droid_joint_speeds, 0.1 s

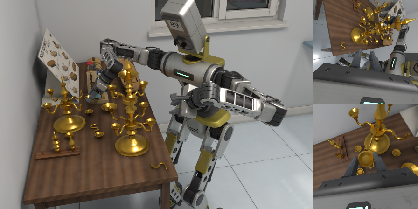R joints 105 77 -100 138 -125 100 100, 393 -363 982, 48 -46 -75, -69 -73 1, 45. L joints 96 61 -70 93 -39 88 -2, 409 185 1136, -12 -79 -61, -66 -39 64, 24. Torso joints 361. Base. Camera 1222 833 1743, -64 -58 -50, -67 75 -1

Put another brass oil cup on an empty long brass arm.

[0.00, 0.01, 0.00, 0.01, 0.00, 0.00, 0.00, 0.68, 0.00, 0.00, 0.00, 0.01, 0.00, 0.00, 0.01, 0.78, 0.000, 0.000, 0.000, 0.00]
